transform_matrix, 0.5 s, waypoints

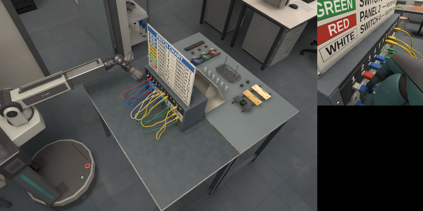R 809 -358 211, 56 -3 -83, -11 -99 -4, 0, tips 18 41 122, 15 64 122, 7 33 70, -8 28 64, -17 31 56. Base. Camera 28 -1194 1400, 44 40 -80, 67 -74 0
matrix: 0.821 -0.111 0.560 0.809 -0.114 -0.993 -0.031 -0.358 0.560 -0.039 -0.828 0.211; gripper: 0.000; thumb: 0.018 0.041 0.122; index: 0.015 0.064 0.122; middle: 0.007 0.033 0.070; ring: -0.008 0.028 0.064; little: -0.017 0.031 0.056
base: 0.000 0.000 0.000

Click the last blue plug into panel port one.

matrix: 0.820 -0.110 0.561 0.813 -0.113 -0.993 -0.030 -0.359 0.560 -0.039 -0.827 0.213; gripper: 0.001; thumb: 0.020 0.059 0.114; index: 0.018 0.046 0.118; middle: 0.007 0.032 0.070; ring: -0.008 0.029 0.063; little: -0.017 0.031 0.057
